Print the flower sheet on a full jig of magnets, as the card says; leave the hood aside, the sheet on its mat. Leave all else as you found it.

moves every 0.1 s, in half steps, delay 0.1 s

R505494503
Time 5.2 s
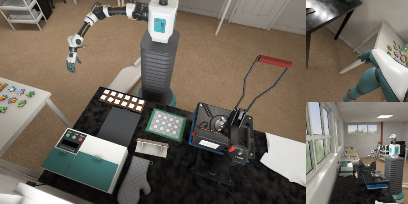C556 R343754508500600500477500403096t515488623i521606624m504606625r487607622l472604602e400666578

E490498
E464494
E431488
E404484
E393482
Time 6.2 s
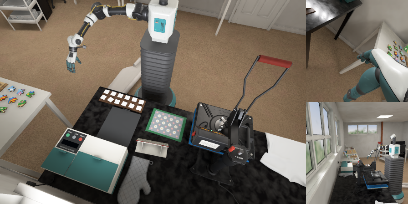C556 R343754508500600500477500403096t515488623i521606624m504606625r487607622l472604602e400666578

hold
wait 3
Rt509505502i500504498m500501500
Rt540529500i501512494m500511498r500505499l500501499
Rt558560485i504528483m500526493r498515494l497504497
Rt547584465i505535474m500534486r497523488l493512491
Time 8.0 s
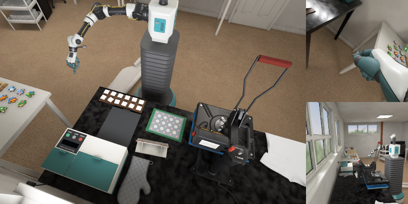C556 R343754508500600500477500403000t536582594i529612621m506540572r490536569l476536570e400666578

Rt498498500i500499500m500500493l503500488
Rt500497501i500499500m500501495r500501495l501501496
R510496497t500498500
R515498494503500500500t500498500i500503498r500500498l500500498
R524502489t499499500i500504498r500500499l500500499
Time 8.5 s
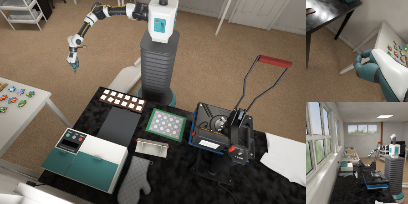C556 R344754507501600501477501403000t533578595i529606624m506540564r490537559l478538555e400666579

R529502482504502498500
R529500477
R528498474503502500500
R524494473502502501500
R524490470502504504500i501504498
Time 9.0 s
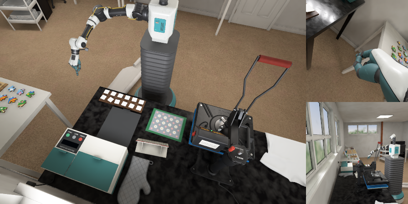C556 R350755502502600503476504403000t533578595i528607624m506540564r490537559l478538554e401671580

R523488467501506506500
R524486463499506504500
R522480459498506506500
R520476459497508507500
R517474460494508508500
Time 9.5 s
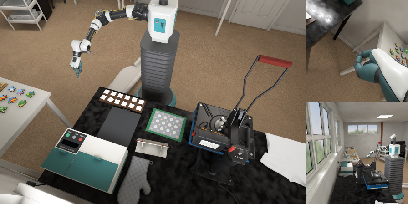C556 R355751492497600503470502405000t533578595i528606624m506540564r490537559l478538554e403680580

R518470458493510509500
R518462455491510511500
R519456451488512511500
R517452453486512512500
R517448453484514513500
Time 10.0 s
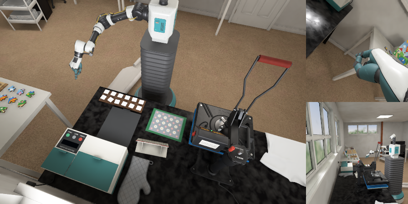C556 R358744481489599496462492408000t533578595i529606624m506540564r490537559l478538554e405687579

R517442453483514512500
R520436452480516512500
R519430454477516513500
R519428457476516511500
R520424459474516513500
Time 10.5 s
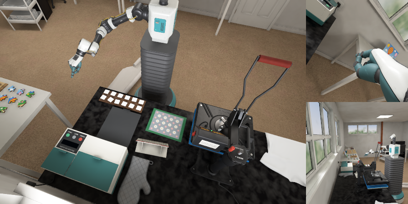C556 R362726467476595480451470418000t533578595i529606624m506540564r490537559l478538554e409696574

R522422463473516512500
R521420468471516510500
R520420472471514510500
R519432479475512508500
R514452488483508505500
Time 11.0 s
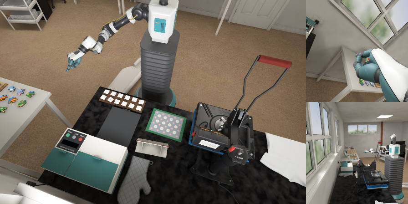C556 R366708459464586463445449434000t533578595i529606624m506540564r490537559l478538554e412702569

R508472493490504503500
hold
R503496500
hold
hold
hold
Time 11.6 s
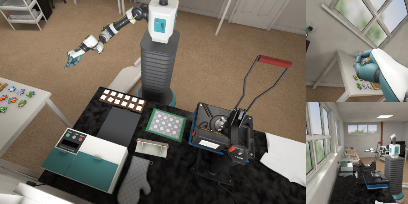C556 R367703458462583459444444439000t533578595i529606624m506540564r490537559l478538554e413703567

hold
R504494498
hold
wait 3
B501504502
B501510504
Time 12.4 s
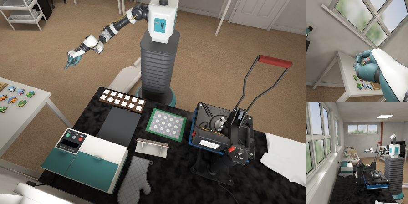C556 R367703457462583459444444439000t533578595i529606624m506540564r490537559l478538554e413704567

B502517506
R510494498 B503524508
B505530511
B505535513
R501498498 B506541515
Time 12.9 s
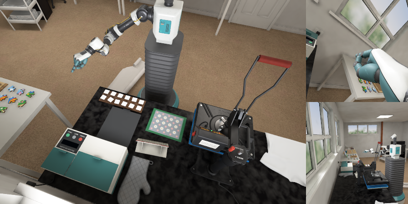C556 R385703447464583457446444437000t533578595i529606624m506540564r490537559l478538554e426704558

B506546517
B506551518
B507555520
B508558521
B508562523
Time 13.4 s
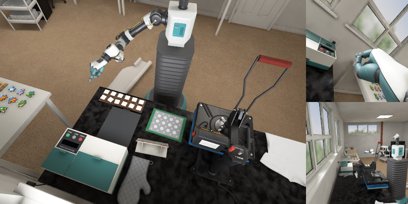C556 R416703429466583455451444433000t533578595i529606624m506540564r490537559l478538554e447704545

B508566524
B508568525
B509571526
B509571526
B509571526
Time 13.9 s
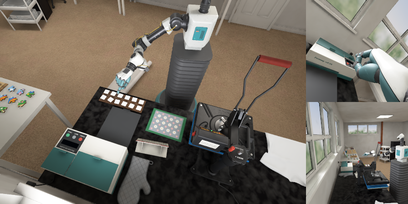C556 R469703405471583452458444429000t533578595i529606624m506540564r490537559l478538554e491704521

B508571526
B508571526
B509571526
B509568525
B508567525
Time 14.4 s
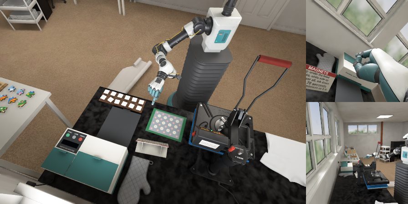C556 R520703387476583450465444425000t533578595i529606624m506540564r490537559l478538554e531704506

B508565524
B508560522
B507556520
B506552519
B506547517
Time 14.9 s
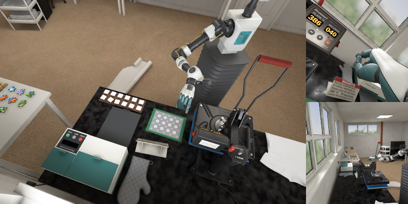C556 R566703376480583448471444422000t533578595i529606624m506540564r490537559l478538554e566703495

B506542515
B505537513
B504531512
B503525510
B503519507
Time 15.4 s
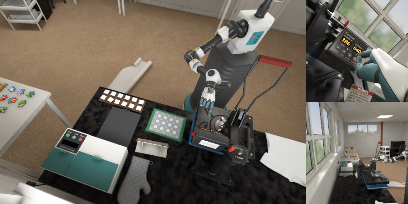C556 R593703371483583447475444421000t533578595i529606624m506540564r490537559l478538554e587703490

B502512504
B501506502
hold
hold
hold
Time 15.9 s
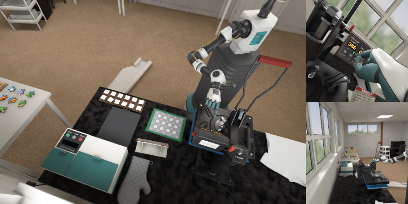C556 R597703371484583447476444421000t533578595i529606624m506540564r490537559l478538554e591703490

hold
R507496497
R511510472
R519524447498502501500
R529530431
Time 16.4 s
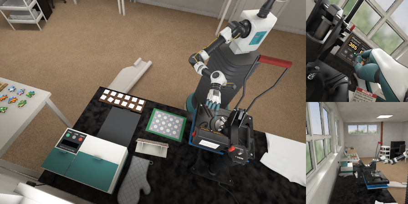C556 R598705367484583447476444421000t533578595i529606624m506540564r490537559l478538554e595707487

R529530431496500502500
R518522451
R505514473
R495508485
R493510486
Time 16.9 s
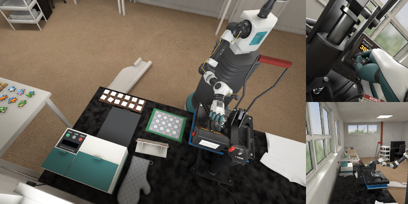C556 R601712354483582445476443422000t533578595i529606624m506540564r490537559l478538554e615717474

R497506488
R501502497i500504498
R503496507i500505497
R504490513i500505496
R502496504i501505496
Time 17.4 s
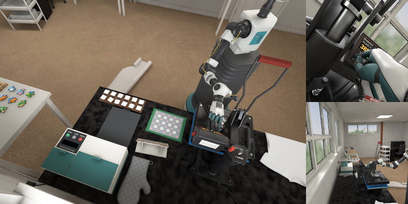C556 R601712354483582445476442422000t533578595i528608623m506540564r490537559l478538554e615717474

R498504492i501504497
R499506489i501501499
R501502497
R503496505
R502488517
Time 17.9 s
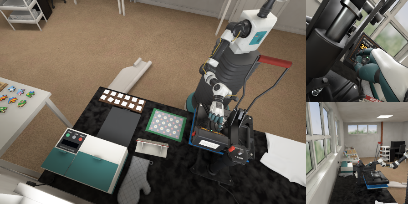C556 R601712353483581444476442422000t533578595i528609621m506540564r490537559l478538554e616717473

R479486526
R452486530
R436488533
R437490531
R460498515
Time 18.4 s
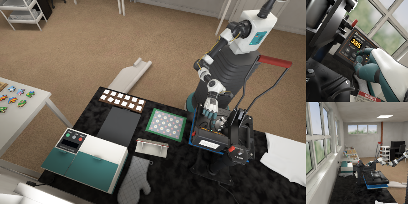C556 R589710360483582445476442422000t533578595i529610621m506540564r490537559l478538554e601710482

R484504494
R496510482
R498512479
R500508487
R501504497i500501500
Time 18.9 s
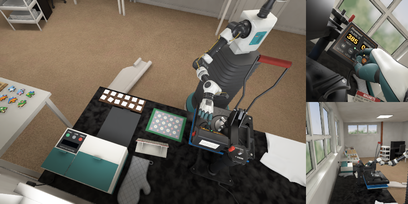C556 R587712357483581445476442422000t533578595i528609621m506540564r490537559l478538554e603711479

R502496508
R504490513i500499501
R502496504i500500501
R500504491
R499506489
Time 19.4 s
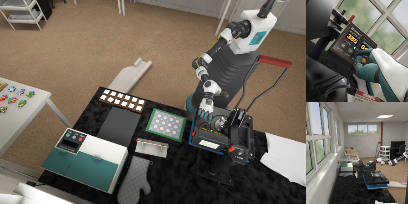C556 R587712357483582445476442422000t533578595i528609622m506540564r490537559l478538554e602710480

R501502497
R503496505i501500499
R505490511
R504496503i501502499
R500504491i500502499
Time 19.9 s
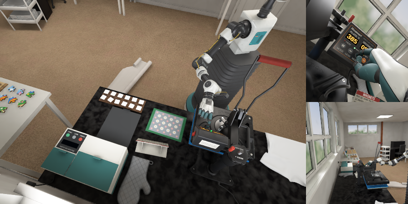C556 R587712358483582445476442422000t533578595i529608622m506540564r490537559l478538554e601710481

R499506489i500501500
R501502497
R501496506
R503490512
R502496504
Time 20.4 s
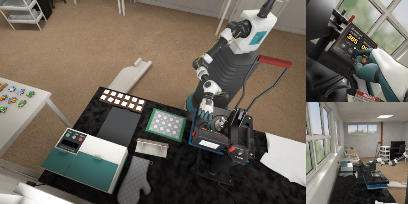C556 R587712358483582445476442422000t533578595i529610622m506540564r490537559l478538554e601710481

R500504491
R499504489
R501502497
R503496505
R504490513
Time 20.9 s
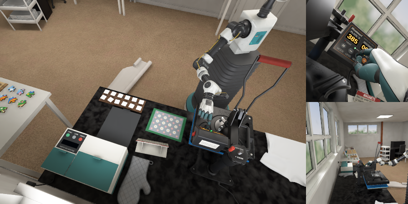C556 R587712357483581444476442422000t533578595i528609622m506540564r490537559l478538554e603711479

R502496504i501501499
R500504491
R499504489
Ri500501500
R503496505i500501500
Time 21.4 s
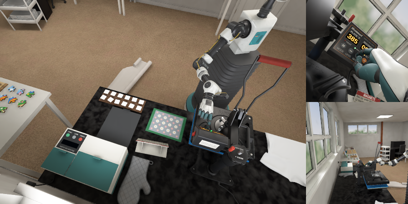C556 R587712357483581444476442422000t533578595i529609621m506540564r490537559l478538554e603711479

R504490513
R502496504
R500504491
R499504489
R501502497
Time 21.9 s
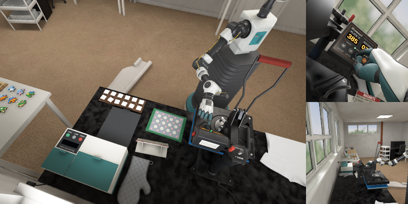C556 R587712357483581444476442422000t533578595i528609622m506540564r490537559l478538554e603711480

R503496505
R505488515i501501500
R507484519
R509484518
R506488513
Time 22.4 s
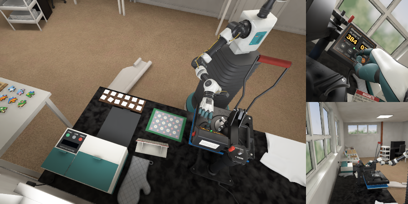C556 R587711359483582445476442422000t533578595i529610622m506540564r490537559l478538554e600710482

hold
R504496503
hold
hold
R528494493
R557494485
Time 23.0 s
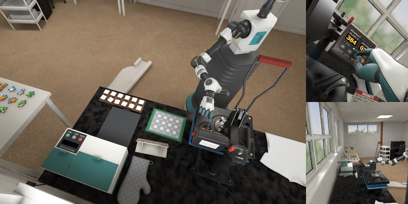C556 R588710360483582445476443422000t533578595i529610622m506540564r490537559l478538554e599709483

R573496480
R568498480
R540502483
R512506483
R494510483
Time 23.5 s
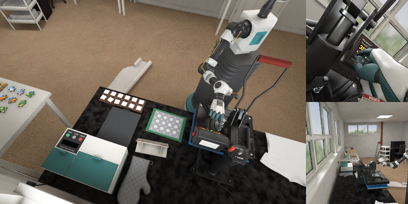C556 R602711355483582445476443422000t533578595i529610622m506540564r490537559l478538554e615717474

R494512483
R499506489
R501504497
R503496505i500501499
R506488517
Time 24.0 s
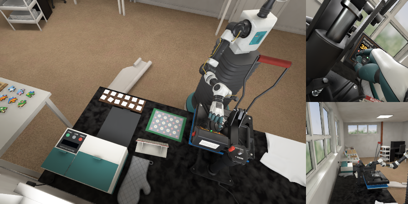C556 R601712353483581444476442422000t533578595i528609622m506540564r490537559l478538554e616717473

R510478529
R514470538
R514468542
R515470540
R510480524
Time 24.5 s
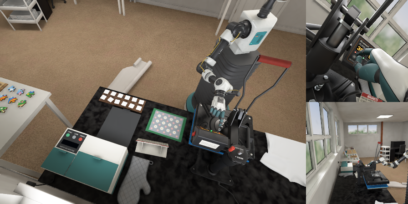C556 R603707360483582445476442422000t533578595i529610621m506540564r490537559l478538554e611717477

hold
R501496502
hold
hold
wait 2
R501494502
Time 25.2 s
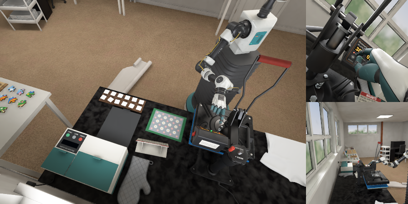C556 R604706362483582445476443422000t533578595i529610621m506540564r490537559l478538554e609716479

hold
hold
R502496504
hold
hold
Rt500499502
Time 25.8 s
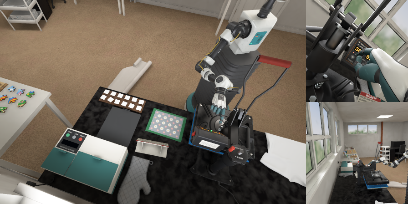C556 R604706362483582445476443422000t533578595i529610621m506540564r490537559l478538554e609716479

Rt499485515i498499501m500498511r500498504l501499501
Rt493453530i495497502m499510540r499499528l502494512
Rt488427528i493493504m499541557r498527557l500506541
Rt486430513i495495503m498565546r496560557l495541552
Rt488453499i497499501m499555520r498568532l493567535
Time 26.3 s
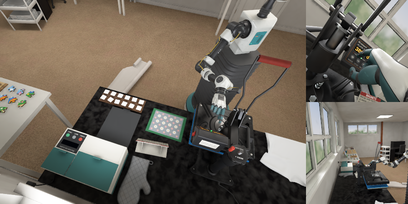C556 R604706362483582445476443422047t524522628i523606624m504562616r489546605l477534584e609716479

Rt493477495l495557508
Rm500510499r501519497l496531493
Rl499512494
R504494505499504498500t500512501i500488501m500488500r500490499l500493503
R507490510498510496500t500511501m500488500l500494503
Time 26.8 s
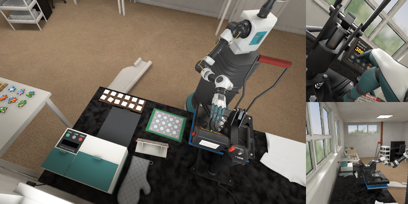C556 R604705362483582445476443422096t515488623i521605624m504605625r488605621l472603603e609716479

R513486518497518493500t500514501i500487501m500488500r500488500
R522484527495528489500t500511500i500489500m500488500r500488500l501492503
R525484532491532486500t500512500i500488500m500488500r500487500l501487503
R526486534491534486500t500512500i500490500m500488500r500488500
R528488535491534486500t500503500i501500500m500499500r500495500l500494500
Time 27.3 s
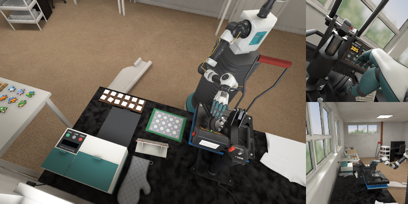C556 R608703368479581445455442432059t515509625i521583626m504583625r488583621l473586609e620722478

R532488533491532486500t501514498i500494499m500496499r500496500l500496500
R534490534490532485500t500503500i500496500m500497500
R538492533490532485500
R542492531491532486500t500509499i500494500m500496500
R546490531493532486500t500499500i500499500m500499500
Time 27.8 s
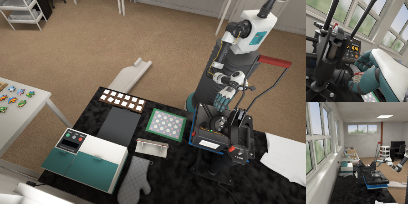C556 R616701376473579445431445454045t515517624i521577626m504578625r488578621l473580610e640728475

R549492532492534484500i500501500
R552490528492534484500m500501500
R555490522493532486500
R559488516493532486500
R562488508492532484500
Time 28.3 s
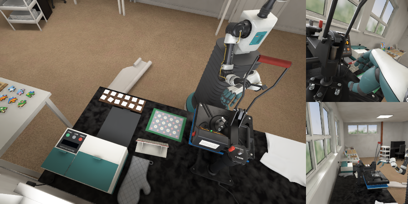C556 R627699382469580448415452478045t515517624i521577626m504577625r488578621l473580610e659727472

R565486497492532484500
R571486481490532485500
R576484465490530485500
R578482446490530485500
R574482433490530485500
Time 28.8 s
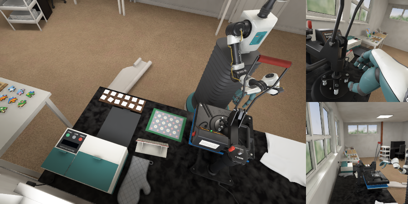C556 R646696378465580452407465510045t515517624i521577626m504577625r488578621l473580610e681713460

R561482433491526486500
R541486442493518490500
R520490464495510494500
R508494485
R504496498499500498500
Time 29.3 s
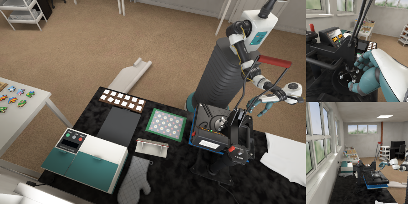C556 R657693364463580453408474529045t515517624i521577626m504577625r488578621l473580610e684697449

hold
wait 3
R502498504
hold
hold
hold
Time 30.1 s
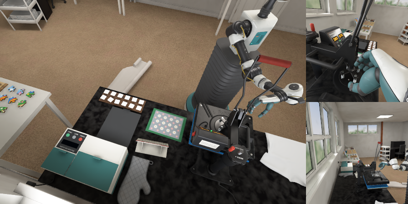C556 R658694364464581453407475529045t515517624i521577626m504577625r488578621l473580610e684697449

B502499500
B509496500
B518491500
B527487500
B534484500
B539482499
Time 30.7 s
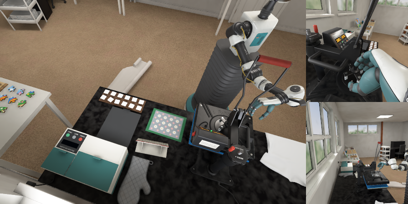C556 R655693355464580453407475529045t515517624i521577626m504577625r488578621l473580610e681697437

B540481499
B539481500
B535483500
B531485500
B524489500
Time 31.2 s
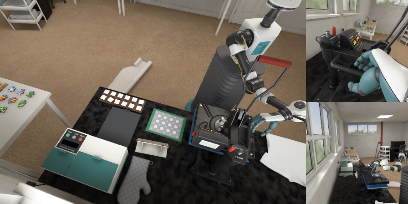C556 R650694333464581453408475529045t515517624i521577626m504577625r488578621l473580610e677697419

B514493500
hold
hold
hold
hold
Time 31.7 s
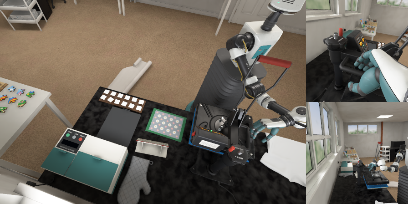C556 R648693327464580453408475529045t515517624i521577626m504577625r488578621l473580610e675697412

hold
hold
hold
hold
hold
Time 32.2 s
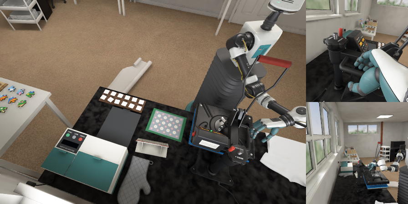C556 R648694326464581453408475529045t515517624i521577626m504577625r488578621l473580610e675697412

hold
R499498503
R492504502
R480510501
R468518498
